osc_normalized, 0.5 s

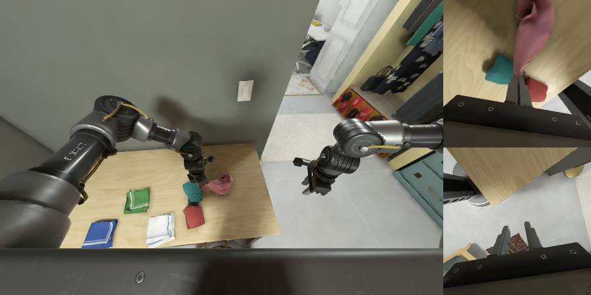R 364 -340 1058, 0 0 -100, 97 -26 0, 31. L 442 107 928, 0 0 -100, -84 -54 0, 2. Base. Head 0 52. Camera 126 0 1629, 61 0 -79, 0 -100 0

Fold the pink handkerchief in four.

[0.000, 0.000, 0.000, 0.000, 0.000, 0.000, 0.43, 0.001, 0.024, -0.014, -0.001, 0.001, -0.026, 1.00, 0.000, 0.000, 0.000, 0.000, 0.000]
